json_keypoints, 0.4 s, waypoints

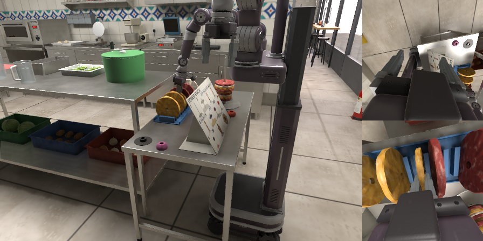R 510 -123 827, 16 0 -99, 2 -100 1, 14. L 127 478 1168, 2 10 -99, 93 -37 -1, 94. Base. Camera -49 1300 1328, 33 -85 -41, -94 -35 -3
{"right": {"points": [490.3, -123.3, 945.0, 509.5, -106.3, 826.6, 510.3, -140.6, 826.7]}, "left": {"points": [123.7, 466.3, 1287.6, 179.6, 457.4, 1167.4, 73.5, 499.0, 1169.0]}, "base": [0.0, 0.0, 0.000]}

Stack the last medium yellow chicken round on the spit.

{"right": {"points": [456.6, -124.7, 994.8, 469.0, -114.5, 875.4, 469.5, -134.5, 875.5]}, "left": {"points": [123.3, 466.2, 1287.7, 179.3, 457.4, 1167.5, 73.2, 499.0, 1169.1]}, "base": [0.2, 0.0, 0.000]}
